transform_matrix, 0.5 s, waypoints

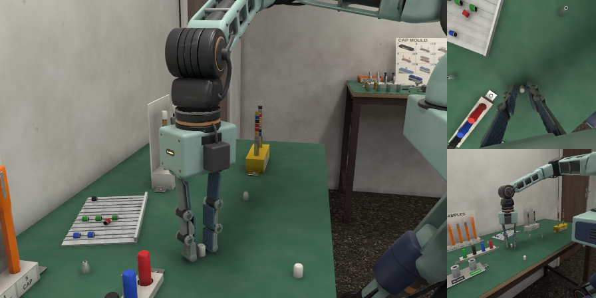R 438 174 24, 1 0 -100, -62 -79 0, 28. Base. Camera 298 717 340, 18 -94 -29, -98 -18 0
matrix: 0.786 -0.618 0.007 0.438 -0.618 -0.786 -0.004 0.174 0.008 -0.001 -1.000 0.024; gripper: 0.028
base: 0.000 0.000 0.000

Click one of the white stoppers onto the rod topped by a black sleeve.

matrix: 0.786 -0.618 0.008 0.437 -0.618 -0.786 -0.003 0.174 0.009 -0.002 -1.000 0.022; gripper: 0.000
